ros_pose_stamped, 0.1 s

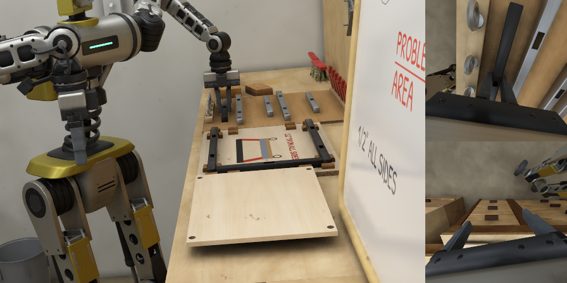R 359 -301 158, 0 0 -100, -77 64 1, 110. L 91 488 24, 0 0 -100, 80 60 0, 19. Base. Camera 1305 -1032 492, -62 73 -28, 78 62 -10
right_pose: {position: {x: 0.3589, y: -0.3010, z: 0.1578}, orientation: {x: 0.423, y: -0.906, z: -0.002, w: 0.002}}
right_gripper: {position: 0.1100}
left_pose: {position: {x: 0.0912, y: 0.4883, z: 0.0241}, orientation: {x: 0.447, y: 0.894, z: -0.001, w: 0.001}}
left_gripper: {position: 0.0186}
base: {forward: 0.0000, left: 0.0000, turn_left: 0.000}

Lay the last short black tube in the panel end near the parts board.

left_pose: {position: {x: 0.0912, y: 0.4883, z: 0.0271}, orientation: {x: 0.447, y: 0.895, z: -0.001, w: 0.001}}
left_gripper: {position: 0.0000}
